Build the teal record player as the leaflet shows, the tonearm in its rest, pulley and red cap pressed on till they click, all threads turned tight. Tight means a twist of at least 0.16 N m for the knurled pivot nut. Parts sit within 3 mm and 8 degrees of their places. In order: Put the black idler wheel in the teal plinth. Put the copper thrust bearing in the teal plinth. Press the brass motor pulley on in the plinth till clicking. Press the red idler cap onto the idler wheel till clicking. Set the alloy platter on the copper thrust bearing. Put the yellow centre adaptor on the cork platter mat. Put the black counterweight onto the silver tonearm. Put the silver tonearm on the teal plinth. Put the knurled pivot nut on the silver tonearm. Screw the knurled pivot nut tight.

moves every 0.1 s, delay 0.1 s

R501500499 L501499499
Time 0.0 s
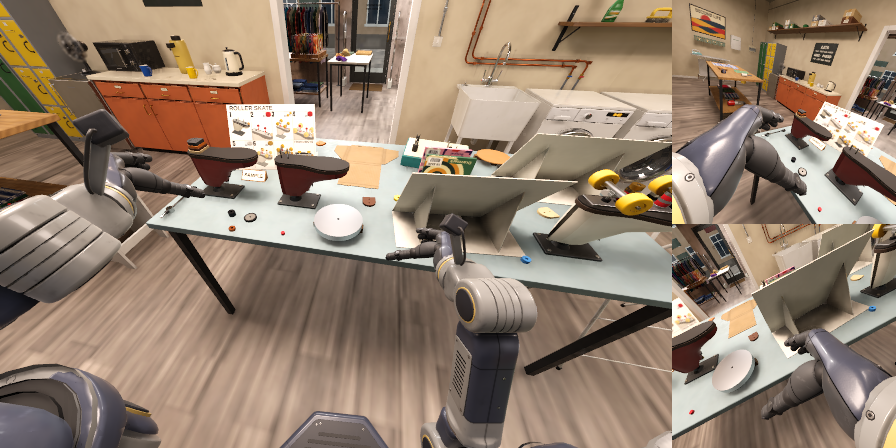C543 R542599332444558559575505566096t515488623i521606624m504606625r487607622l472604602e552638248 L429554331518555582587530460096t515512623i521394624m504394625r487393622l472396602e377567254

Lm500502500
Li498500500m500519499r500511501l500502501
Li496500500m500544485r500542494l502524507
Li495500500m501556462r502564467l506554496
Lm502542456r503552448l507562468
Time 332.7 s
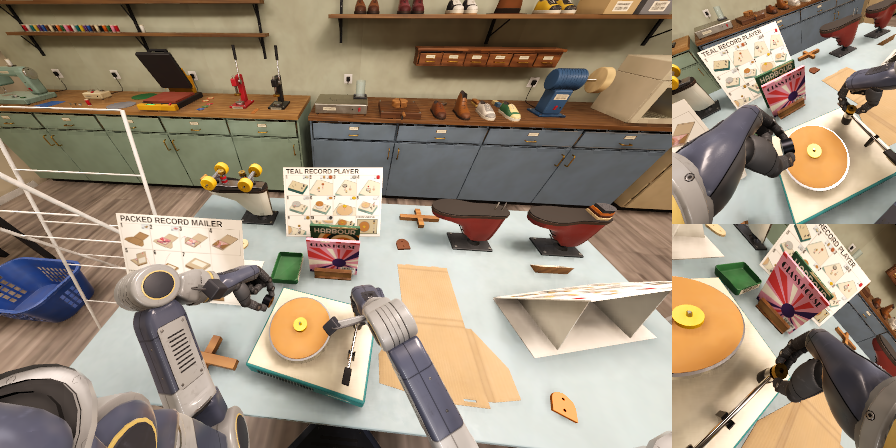C543 R517651316501600501484499599018t514529624i524562625m507562626r490543556l478542551e557639232 L460627312540591487470500405009t515469624i515435625m507455563r490457555l478458550e450639250

Rt501505499i500498499m500499499
Rt500499500i500501500m500501500
Rt500498500i500502500m500503500
Rt500497500i500504500m500504500
Rt500497500i500505500m500505500
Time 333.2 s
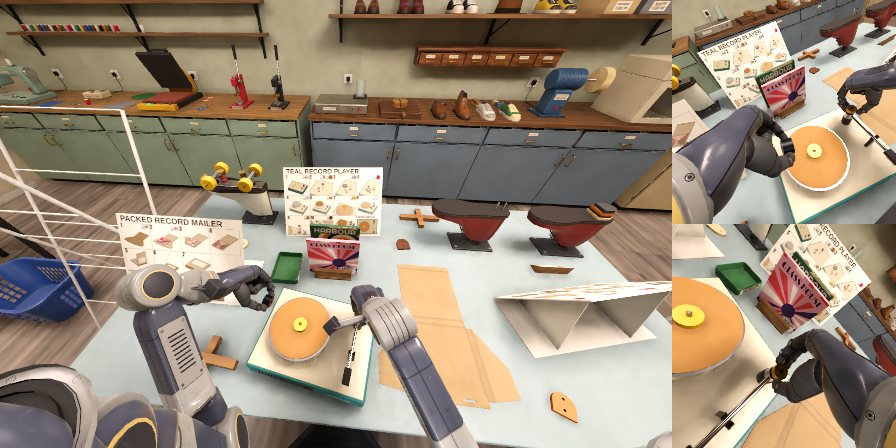C543 R517651316501600501483499599024t514525624i524564625m507565626r490543556l478542551e557639232 L460627312540591487470499405009t515469624i515435625m507455563r490457555l478458550e450639250

Rt501492500i500509500m500509500r500498503l501498502
Rt501495500r500498506l501498505
Rt501497500r500499504l500499504 Lt500482494i503519494
Rr500500503l500499503
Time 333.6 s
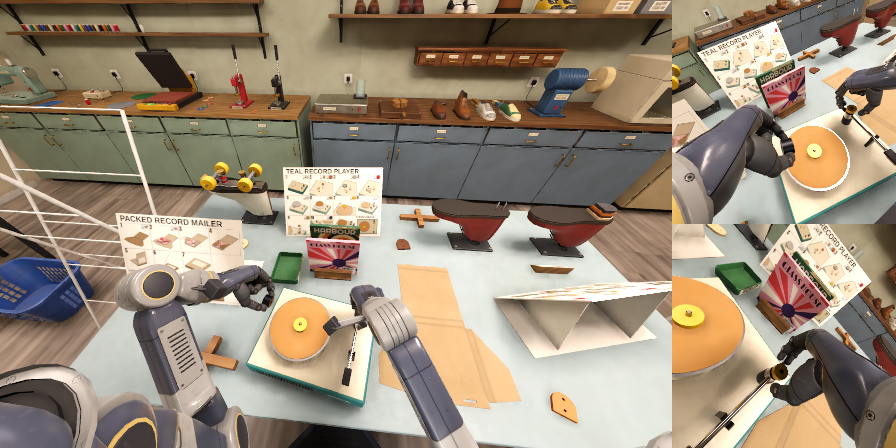C543 R517651315501600501483499599038t515520624i524573625m507573626r490541560l479540554e557639231 L460627312540591487470499405009t515469624i515435625m507455563r490457555l478458550e450639250

Rr500500502l500500502
hold
Rr500500502l500500502
Rr500500502 Lt503483495
Rr500500502l500500502
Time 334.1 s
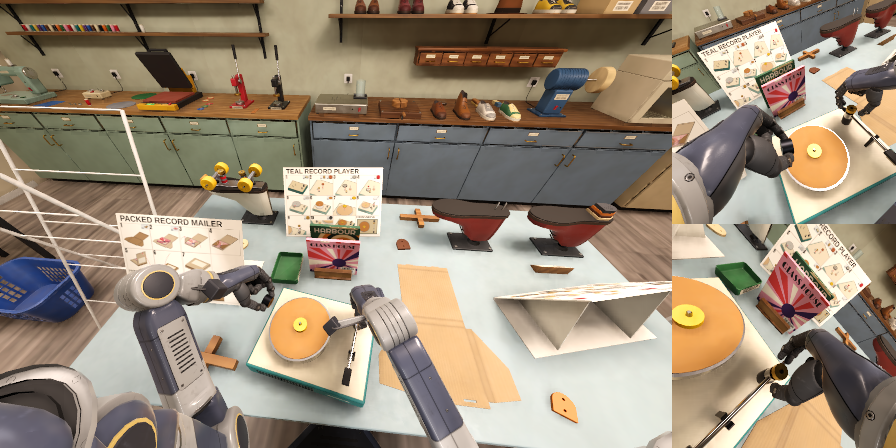C543 R517651315501600501483499599039t515520624i524573625m507574626r490541563l478539557e557639231 L460627312540591487470499405009t513469624i515435625m507455563r490457555l478458550e450639250

Rr500500502
Rl501500501
R501500499r500499501
R501500498r500499501
R501500498
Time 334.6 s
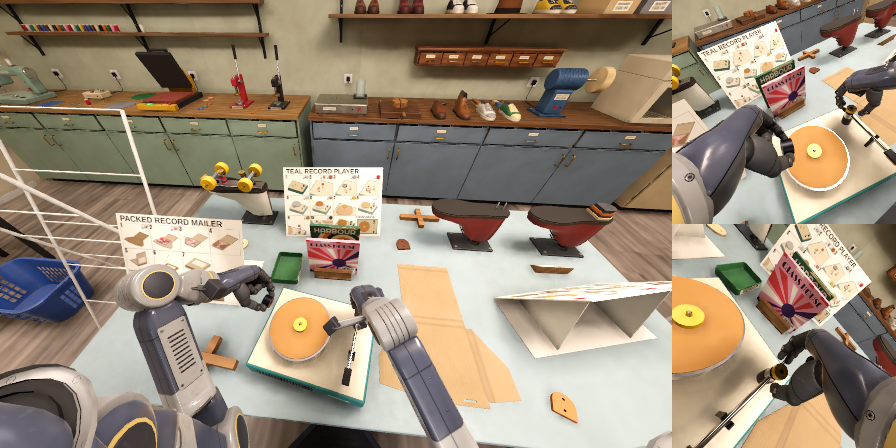C543 R517651315501600501483499599039t515520624i524573625m507574626r490541565l479539559e557639231 L460627312540591487470499405009t513470624i515435625m507455563r490457555l478458550e450639250

Lt503482494i503518494
hold
hold
R499498505
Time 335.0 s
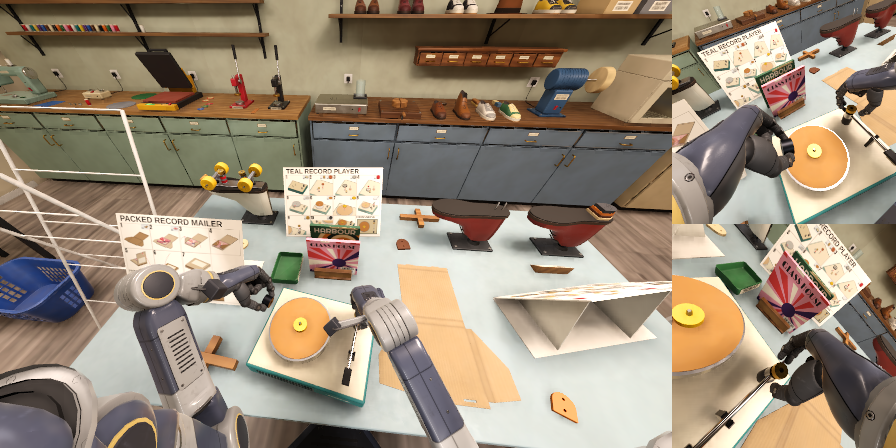C543 R517652315501600501483499599039t515520624i524573625m507574626r490540566l479539559e557639231 L460627312540591487470499405009t514469624i515435625m507455563r490457555l478458550e450639250

R497497510
R495498509499500500500
R494499505
R493499504t501506500
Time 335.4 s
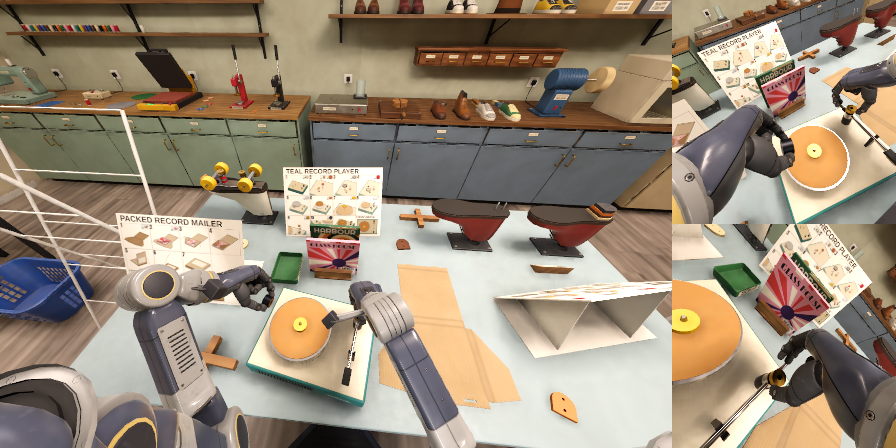C543 R516651318501600500483500599043t514515625i524573625m507574626r490540566l479539559e556639235 L460627312540591487470500405009t514469624i515435625m507455563r490457555l478458550e450639250

R494499504501500500500t502508499
R495499505t502510499
R496499506t502512499
R498499507t501514499
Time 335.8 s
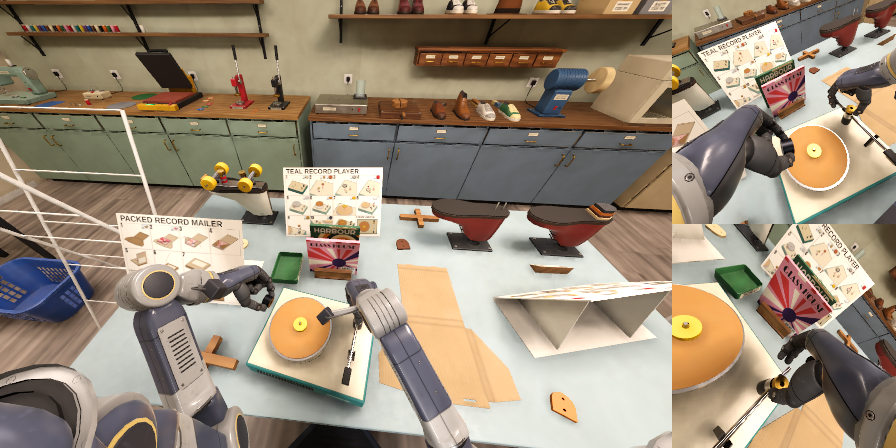C543 R513651320501600500483500599046t516513625i524573625m507574626r490540566l479539559e556639239 L460627312540591487470500405009t514469624i515435625m507455563r490457555l478458550e450639250

R500499508t499515498
R502499508t497515498
R504499508t495511498
R506500506t494506499
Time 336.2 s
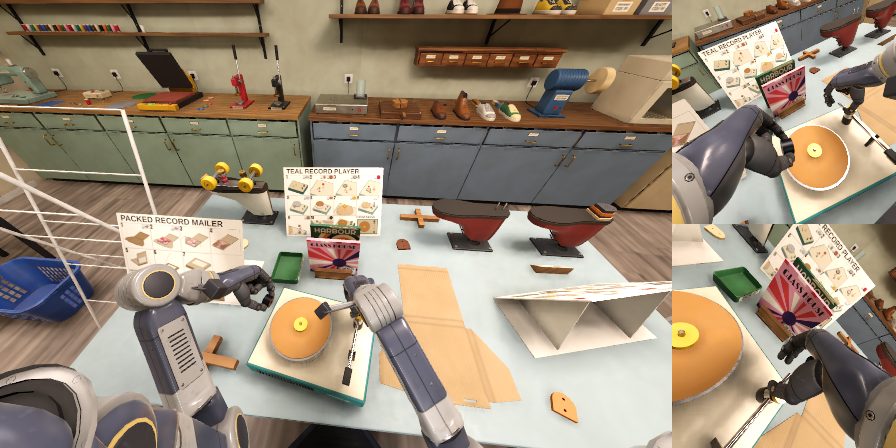C543 R513651323501600500484500599032t520526624i524573625m507574626r490540566l479539559e555639241 L460627312540591487470499405009t514469624i515435625m507455563r490457555l478458550e451639250

R507500504t494501500
R507499502t498496501
R508499500t499493501
R507500498t500491501
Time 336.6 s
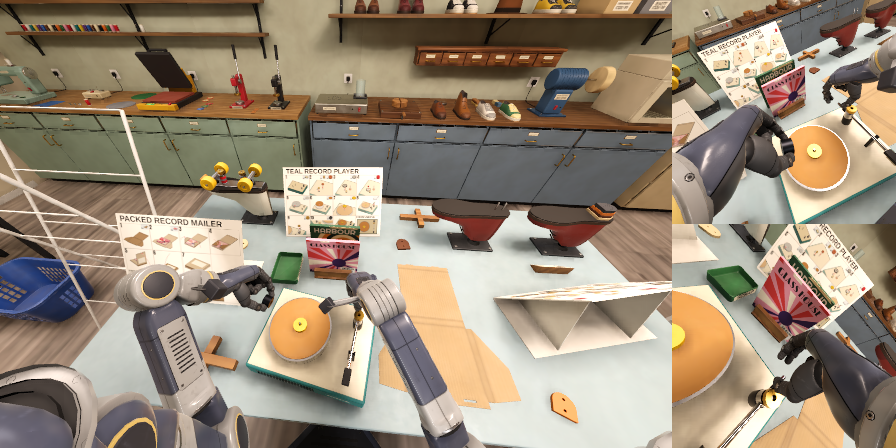C543 R515651325501600501483500599029t514529623i524573625m507574626r490540566l479539559e555639242 L459627312540591487470499405009t514469624i515435625m507455563r490457555l478458550e450639249

R506500495t500491501
R506500493t501490501
R505501492t500489501
R504501490t500487502 Lt504482494
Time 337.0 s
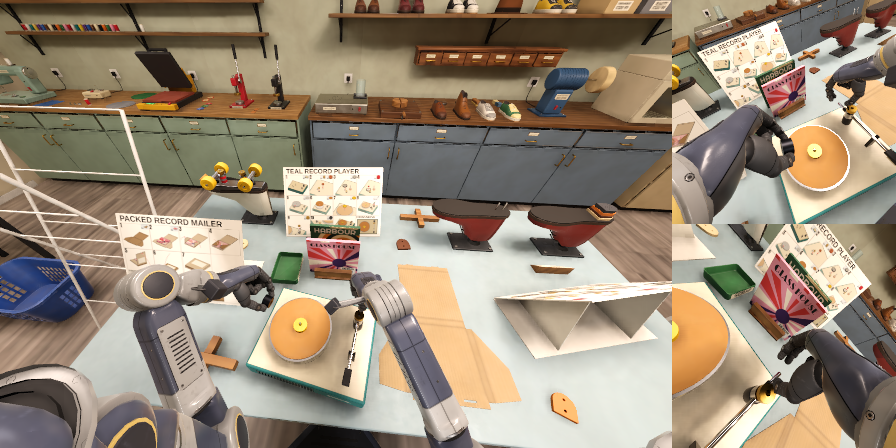C543 R518651324501600501484499599030t514528623i524573625m507574626r490540566l479539559e556639239 L460627312540591487470499405009t514469624i515435625m507455563r490457555l478458550e450638249

R502501489t501485502
R499501489t502484502
R497501490t504486501
R495501492t506491501
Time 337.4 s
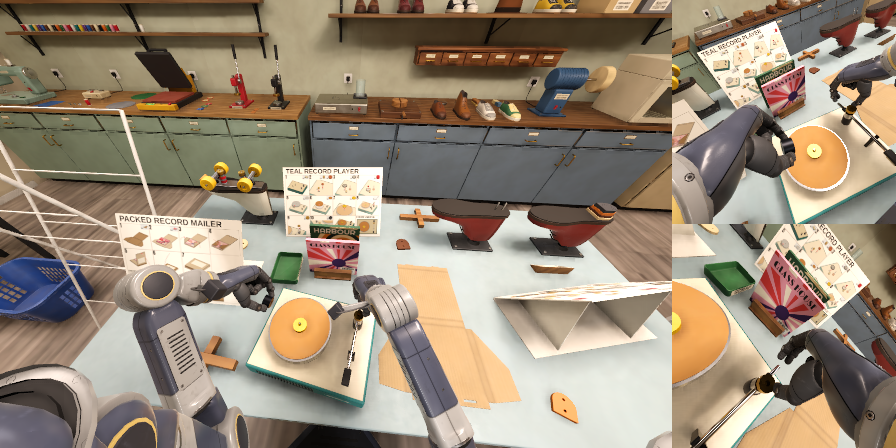C543 R519651321501600501483499599042t511516625i524573625m507574626r490540566l479539559e556639236 L459627312540591487470499405009t516469624i515435625m507455563r490457555l478458550e450639249

R494500493t506497500
R495500495t504502500
R495500497t502504500
R494499498t500507500 Lt501482494
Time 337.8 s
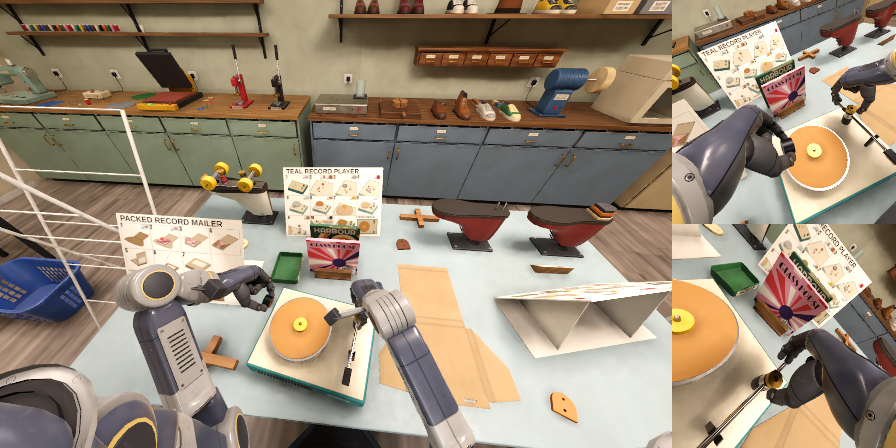C543 R517651319501600501483500599047t517511625i524573625m507574626r490540566l479539559e556639235 L460627312540591487470499405009t516469624i515435625m507455563r490457555l478458550e450639250

R494499499t499508500
R495500501t499508499
R495500503t499509499
R495499505t500510499
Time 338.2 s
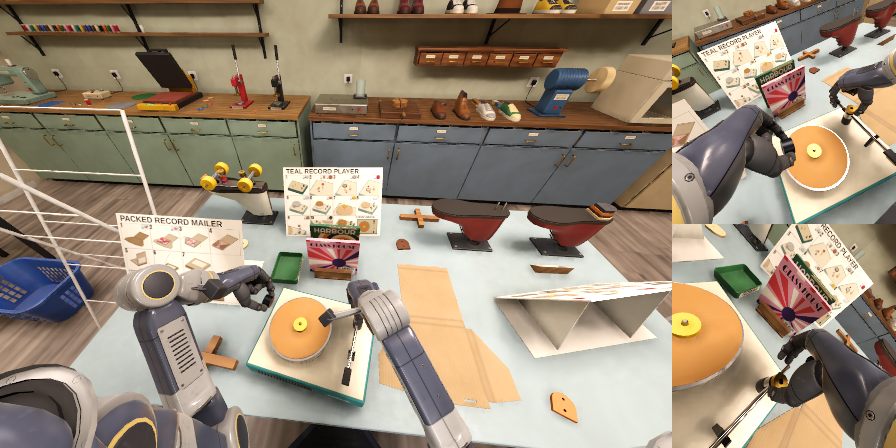C543 R515651319501600500483500599045t516514625i524573625m507574626r490540566l479539559e556639237 L460627312540591487470500405009t516469624i515435625m507455563r490457555l478458550e450639250

R497499506t500511499
R499499507t499512499
R500499508t498513498
R502499508t496513498
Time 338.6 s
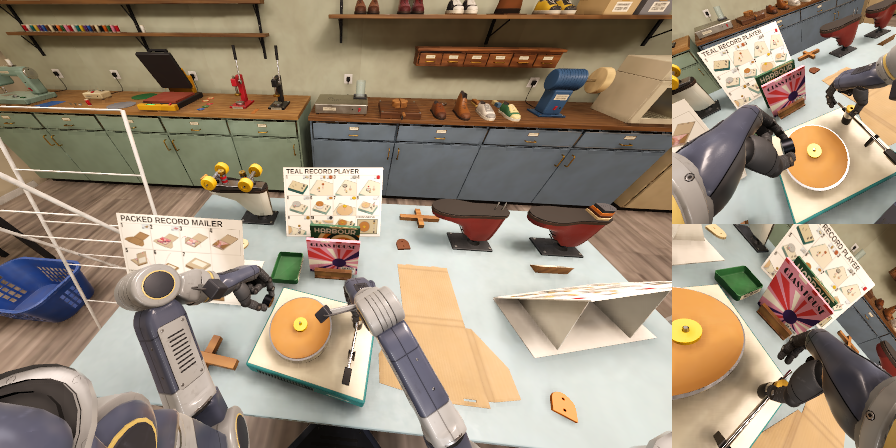C543 R513651321501600500483500599042t519517625i524573625m507574626r490540566l479539559e555639240 L460627312540591487470500405009t516469624i515435625m507455563r490457555l478458550e450639250

R505499508t495511498
R507500507t494506499
R508500505t493502500
R508500502t495498500
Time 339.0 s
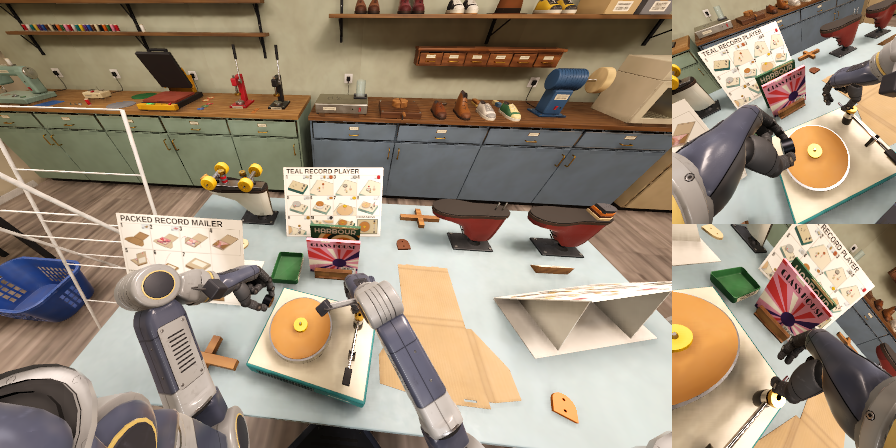C543 R514651325501600500483500599029t515529623i524573625m507574626r490540566l479539559e555639241 L460627312540591487470499405009t516469624i515435625m507455563r490457555l478458550e450639249

R508499500t497496501 Lt500482494
R508499498t499494501
R507500496t500493501
R506501494t501493501
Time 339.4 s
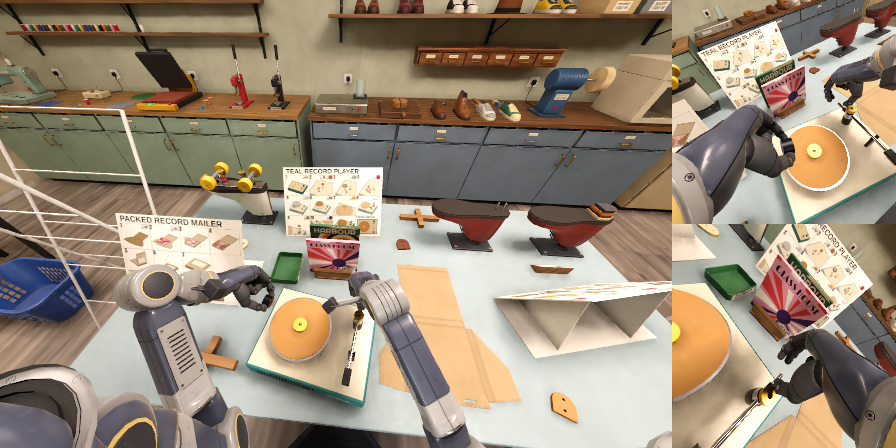C543 R517651325501600501483499599031t512527623i524573625m507574626r490540566l479539559e555639240 L460627312540591487470499405009t514469624i515435625m507455563r490457555l478458550e450639249

R504500492t501491501
R503500491t501489501
R501501491t503488501
R499501490t504487502
